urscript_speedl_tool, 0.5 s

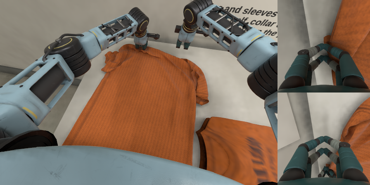R 218 435 530, 10 92 38, -24 39 -89, 0, tips 18 -4 130, 19 5 131, -19 5 130, -19 -5 130. L 22 493 595, 11 89 44, -22 46 -86, 0, tips 18 5 130, 19 -5 131, -19 -5 132, -19 5 131. Base. Head 12 60. Camera 1309, 0 87 49, 100 0 0

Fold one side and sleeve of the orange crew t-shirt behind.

speedl(in_tool([0.013, 0.026, -0.035, -0.10, 0.02, 0.04]), a=5) # right
rq_move(255) # right
set_thumb([0.000, 0.000, 0.000]) # right
set_index([0.000, 0.000, 0.000]) # right
set_middle([0.000, 0.000, 0.000]) # right
set_ring([0.000, 0.000, 0.000]) # right
speedl(in_tool([0.001, -0.001, 0.000, 0.00, 0.01, 0.00]), a=5) # left
rq_move(255) # left
set_thumb([0.000, 0.000, 0.000]) # left
set_index([0.000, 0.000, 0.000]) # left
set_middle([0.000, 0.000, 0.000]) # left
set_ring([0.000, 0.000, 0.000]) # left
set_base([0.000, 0.000, 0.000])
set_head([0.00, 0.00])
